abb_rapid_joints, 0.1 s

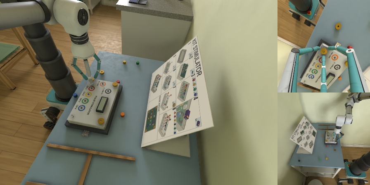R joints 58 61 -96 133 55 -77 78, 370 -210 64, 0 0 -100, 100 -1 0, 33, tips 0 -23 199, 20 11 199, -20 11 200. Torso joints 480. Base. Camera 627 -631 557, -4 62 -78, 98 16 8
MoveAbsJ [58.1,60.6,-95.7,133.2,54.7,-77.4,78.2], vmax, fine, tool0;
g_MoveTo 32.8;
Set_thumb [0.0,-22.8,199.1];
Set_index [19.8,11.1,199.2];
Set_middle [-20.1,11.0,199.6];
Set_torso [479.9];
Set_base [0.0,0.0,0.0];

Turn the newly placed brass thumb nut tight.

MoveAbsJ [61.7,60.4,-99.6,133.1,55.5,-75.9,42.5], vmax, fine, tool0;
g_MoveTo 33.4;
Set_thumb [0.0,-23.0,199.0];
Set_index [20.2,11.4,199.1];
Set_middle [-20.2,11.4,199.6];
Set_base [0.1,0.1,0.0];
